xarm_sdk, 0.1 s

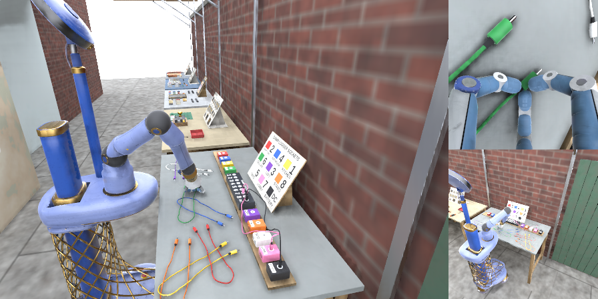R 428 106 846, 18 54 -82, 95 11 28, 10, tips 0 -12 132, 14 8 132, -9 8 133. Base. Camera 344 -1199 1618, 17 91 -38, 98 -19 -2
arm.set_servo_cartesian([428.2, 105.9, 845.6, 161.2, -29.9, 106.2])
arm.set_gripper_position(63)
arm.move_thumb(0.0, -11.8, 131.7)
arm.move_index(14.0, 8.2, 132.4)
arm.move_middle(-8.8, 7.7, 132.9)
base.move(0.0, 0.0, 0.0)

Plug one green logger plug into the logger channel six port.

arm.set_servo_cartesian([429.9, 107.6, 852.0, 160.7, -30.3, 106.6])
arm.set_gripper_position(0)
arm.move_thumb(0.0, -8.9, 130.6)
arm.move_index(9.8, 5.9, 130.1)
arm.move_middle(-7.2, 3.8, 129.4)
base.move(-0.1, -0.1, 0.0)
